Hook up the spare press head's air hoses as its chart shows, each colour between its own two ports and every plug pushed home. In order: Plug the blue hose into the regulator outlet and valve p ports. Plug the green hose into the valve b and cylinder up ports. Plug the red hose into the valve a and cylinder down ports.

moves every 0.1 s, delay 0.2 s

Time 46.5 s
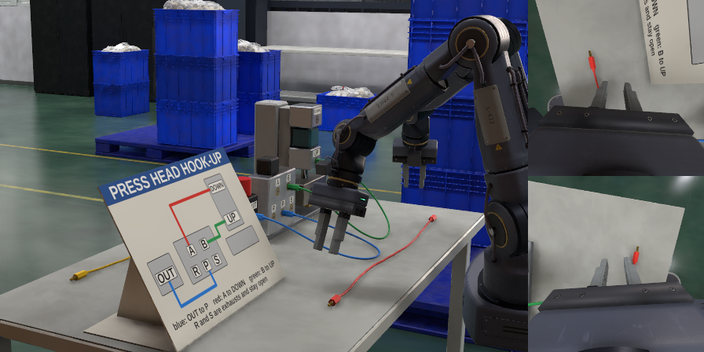C513 R605623768511593536596500471029e623525687 L534625628477593471421500562029e599519616

R520522496500510500500 L506518474500490500500
R509520498 L504518488500495500500
R504513499500501500500 L502512496
hold
R501500499500500500500
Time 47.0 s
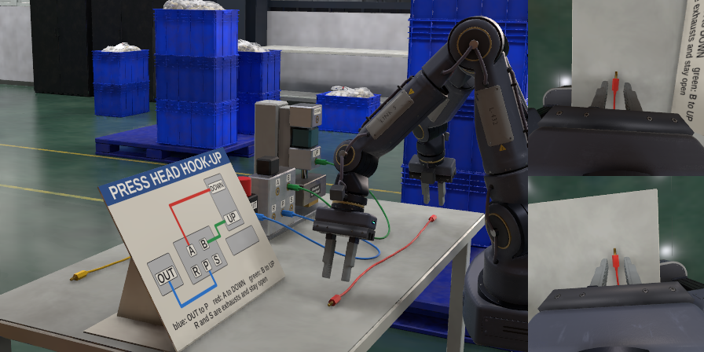C513 R615633766518593534589500454029e617528689 L537634614483593467411500546029e596520618

R500499500
hold
hold
L501499501
R500500501
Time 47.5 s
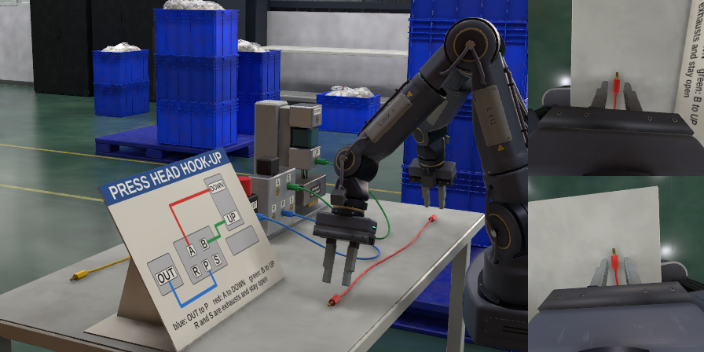C513 R615634766518593533589500453029e617528689 L537634614483593467411500546029e596520618

hold
hold
hold
R500506499 L500506501
R500512498 L500513501
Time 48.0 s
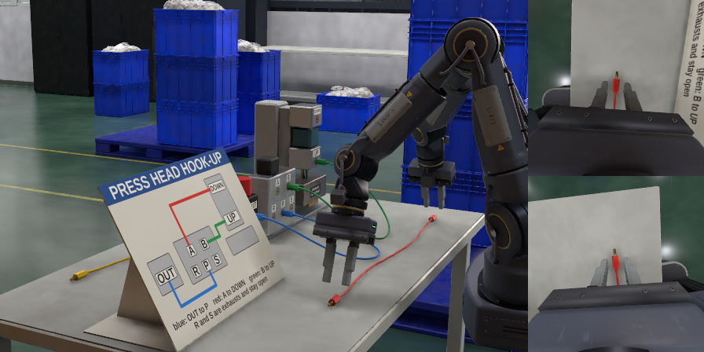C513 R615634766518593533589500454029e617528689 L537634614483593467411500546029e596520618

R499516499 L500516501499501501500
R500515499 L501515501
R500513500 L501513500
R501509500500499501500 L501509499
L501504500
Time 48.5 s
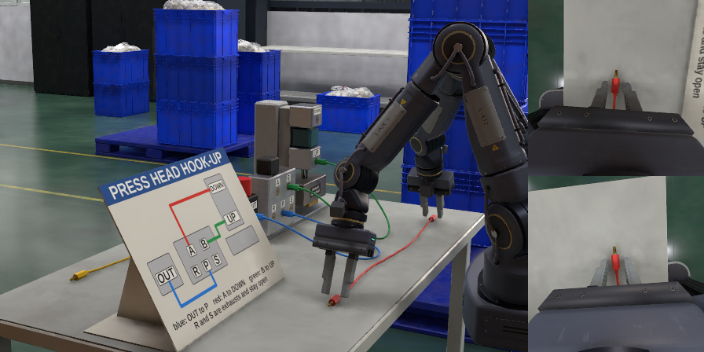C513 R615641766518593534588500453029e612530693 L536642614482592466412500547029e591523625

R501501499
L501500500
R501500500500500500471 L501500500500500500471
R501499500
hold
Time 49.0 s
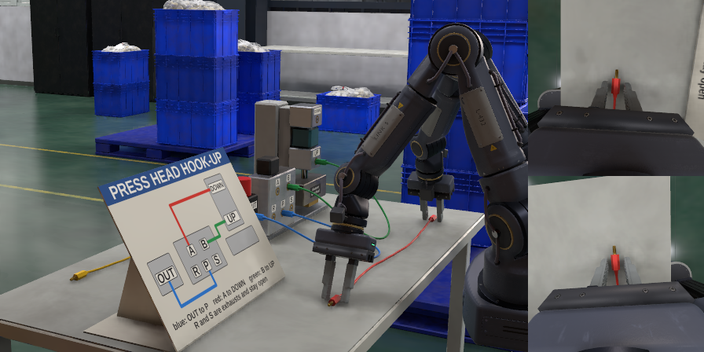C513 R615643766517593534589500454029e612530694 L536643614482592466412500547029e591524626

hold
L500499499
hold
hold
hold
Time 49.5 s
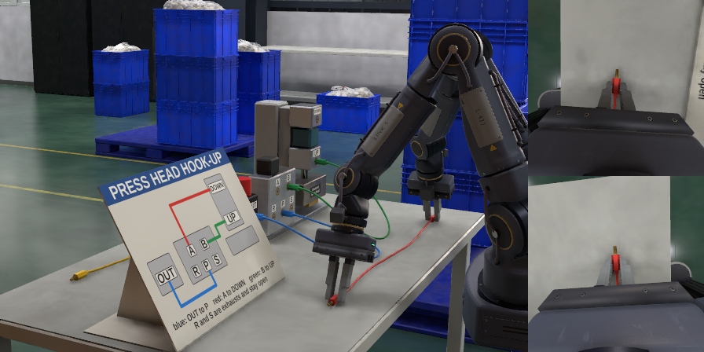C513 R615643766517593534589500454014e612530694 L536643614482592466412500547014e590524626

R499487500 L501486502
R496472501500498500500 L499472505500502500500
R490462503500494500500 L496461514501507500500
R482457505499489500500 L493456524501511500500
R476458507499487499500 L492456531500513500500
R473459508500485499500 L491458534500515501500
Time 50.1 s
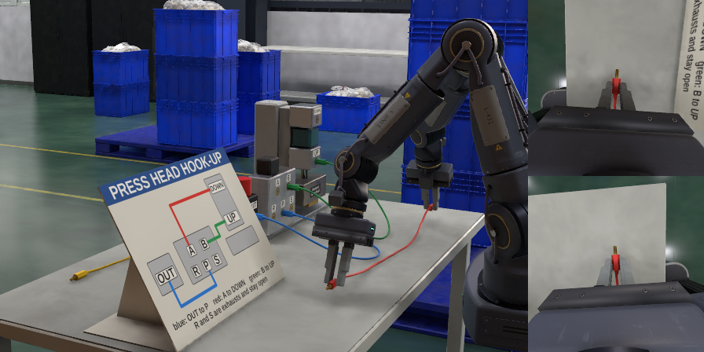C513 R611631767515593534591500460014e621526688 L535630619480593469415499552014e599519616

R471460508500484500500 L490459536500516501500
R471460507500483500500 L490459538500517500500
R471461507500483500500 L491461540500517500500
R471462506500482500500 L492463540501518501500
R472465504499482500500 L494465541501519501500
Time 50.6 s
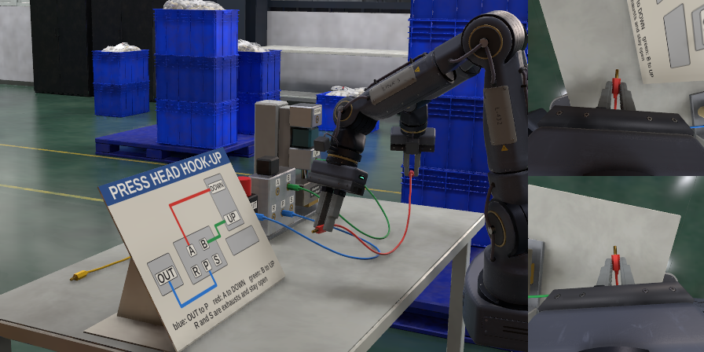C513 R597609771506593536599499487014e631521689 L530609637472593476433499574014e604518612

R472466502500481500500 L496467542501519501500
R473470501500481500500 L497474543500519501500
R474474499500481500500 L498482542500518501500
R475479498500481501500 L498490543500519501500
R476484497500482501500 L498498542500519501500
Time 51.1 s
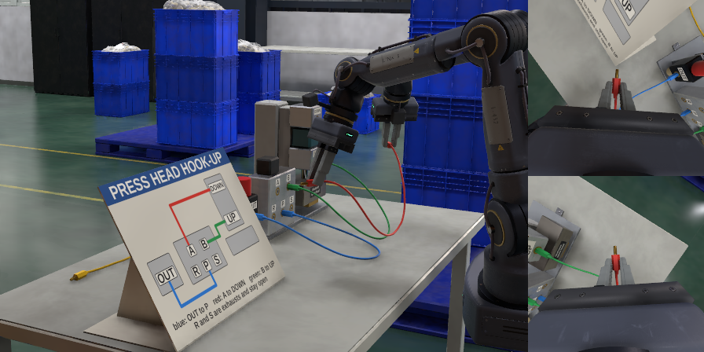C513 R582592772494593536598499521014e637519696 L528593660464592487462498592014e603518616

R476488497499481500500 L498506543500519500500
R477491496499481500500 L498513543500519500500
R479492496500481500500 L498518543500519499500
R480492495500481501500 L500521543499519500500
R480492494500481501500 L500524542499519500500
